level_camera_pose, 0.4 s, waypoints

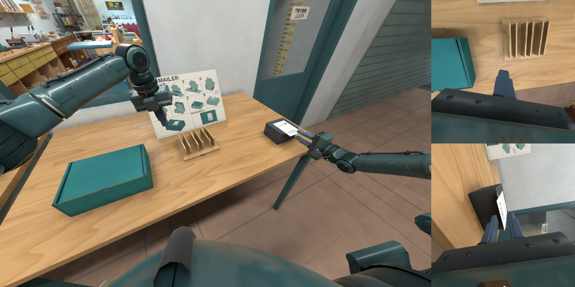R 388 410 527, -44 9 89, -5 -100 8, 24. L -184 284 440, 13 99 11, 98 -14 17, 0. Base. Head -11 41. Camera 491, 0 66 75, 100 0 0
R597602382456509589495400508024 L454571360513599511598486517000 B500500500 E500500

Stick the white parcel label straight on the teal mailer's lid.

R595603387456510589495400509018
